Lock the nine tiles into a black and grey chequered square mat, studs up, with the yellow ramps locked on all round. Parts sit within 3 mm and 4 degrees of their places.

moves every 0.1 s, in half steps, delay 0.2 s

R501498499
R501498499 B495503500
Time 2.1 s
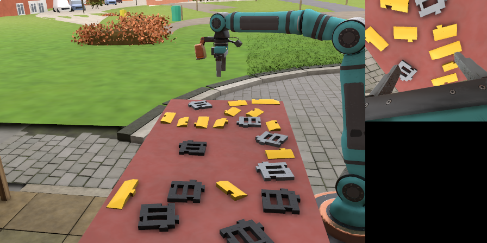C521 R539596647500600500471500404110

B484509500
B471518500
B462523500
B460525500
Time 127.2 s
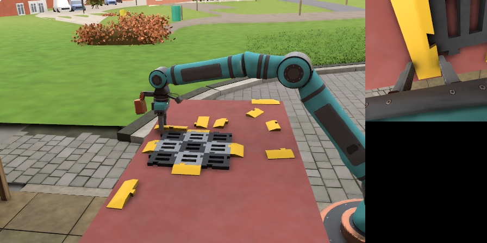C521 R468649611497600500483500402049

R504516496500500497500
R503518497499500493500
R500522500
R500516500
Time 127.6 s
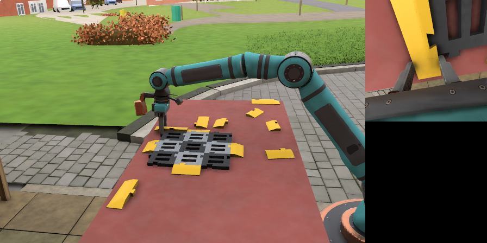C521 R468650611497600501483500402049

hold
R501502499
hold
hold
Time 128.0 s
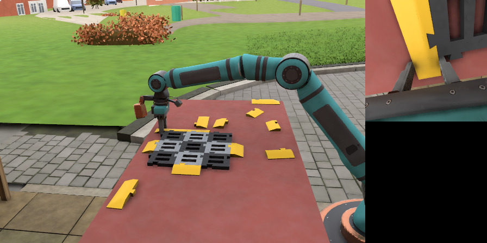C521 R468653611500600500483500402049

R501502499500500500510
R501502499500500500509
hold
hold
R501486499
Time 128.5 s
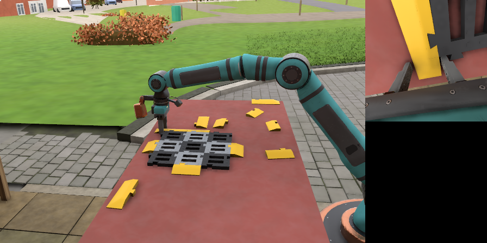C521 R468653611500600500483500402058

R501460499
R511444506500506500500
R531442515500516500500
R559458532500532500500
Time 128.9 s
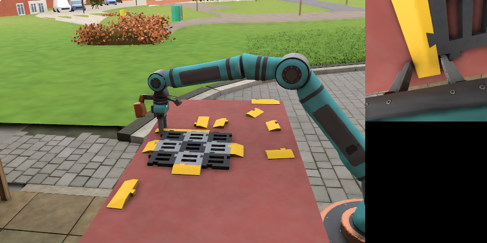C521 R468649611500600500482500402058

R588468551500550500500
R615472567500566500500
R634474576500576500500
R645478582501582499500
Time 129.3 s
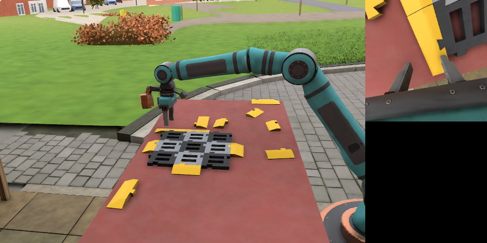C521 R480643618500600500460500408058

R650480584501586499500
R650484587501588499500
R650486587501588499500
R651488585501588499500
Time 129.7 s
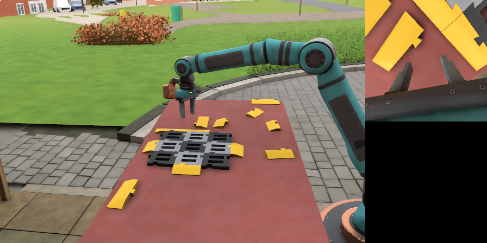C521 R503640631500600500423500436058

R651490585501590499500
R651492585501590499500
R651494585501592499500
R651496585501592499500
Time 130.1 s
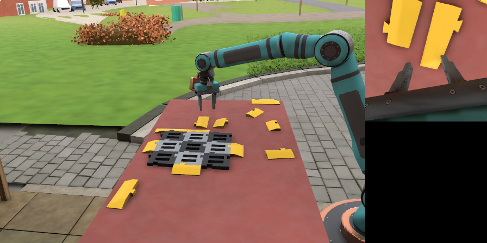C521 R527639645500600500402500481058

R651496585501592499500
R651500585501592499500
R651502585501592499500
R650504587501594499500
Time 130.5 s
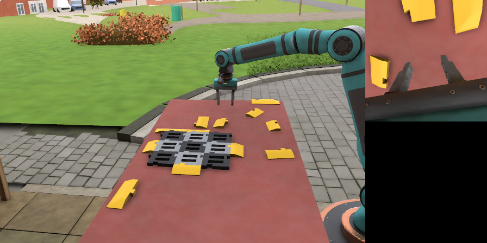C521 R551639659500600499405500532058

R650506587501594499500
R650508587501594499500
R651512585500594497500
R652512587500596497500
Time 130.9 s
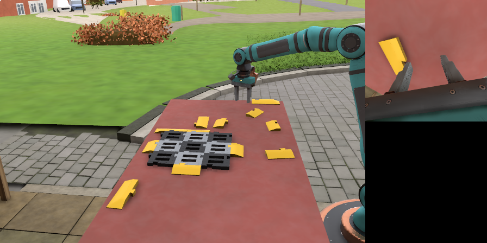C521 R575640672499600500434500575058

R652514587500596497500
R645518582501592499500
R634520576501584499500
R612520565501570499500
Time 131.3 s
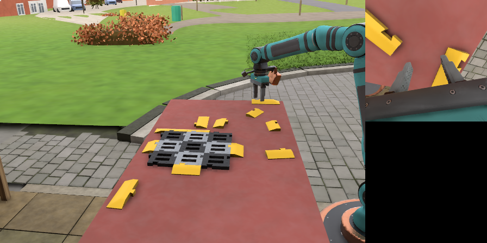C521 R599643686500600499481501598058

R584520550501554499500
R556516532501534499500
R532510516501518499500
R514502506
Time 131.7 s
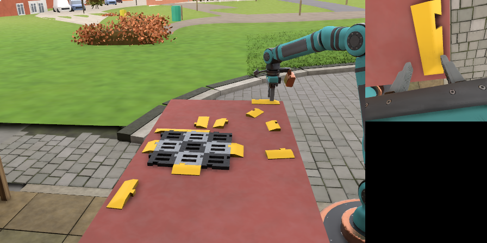C521 R614647695499600500514500599058

hold
hold
hold
R501508499500502500500
R501518499
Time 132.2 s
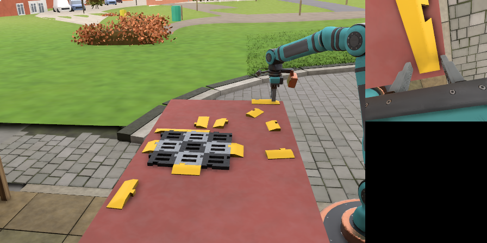C521 R616647696500600500517500598058

R503528500
R501530499
R501522499
R501512499
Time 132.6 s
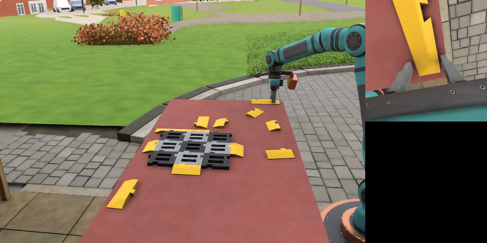C521 R616650696500600500518500598058

hold
hold
R501500499500500500480
hold
hold
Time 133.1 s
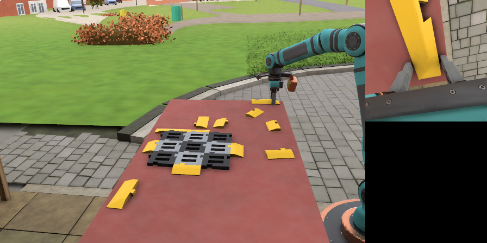C521 R616653696500600500518500598058

hold
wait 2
R500474497
R497450494500498500500
R485442481500488500500
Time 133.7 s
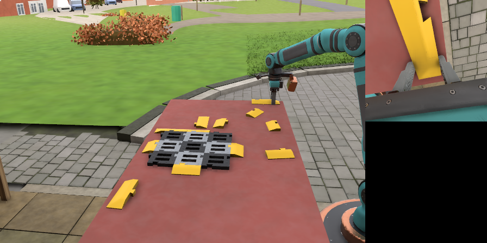C521 R616652696500600500518500598049

R470450463500474500500
R443466438500452500500
R421474415500432500500
R403476396499418501500
